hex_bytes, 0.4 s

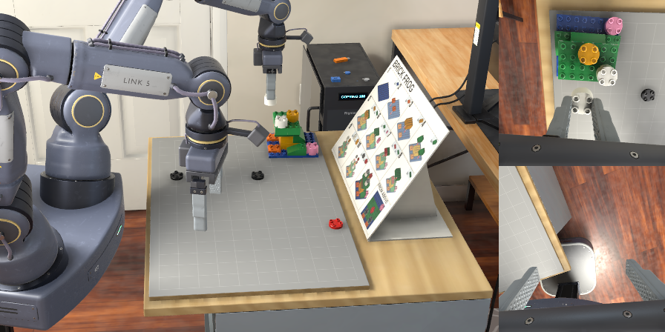R -64 744 1194, 0 100 0, -17 0 -99, 110. L 60 866 1932, -1 100 -1, 3 -1 -100, 25. Base. Camera 1031, 0 49 87, 100 -1 0

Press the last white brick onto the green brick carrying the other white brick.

8008008008008008000008F86FD8AB8057F37E0FFF800800800
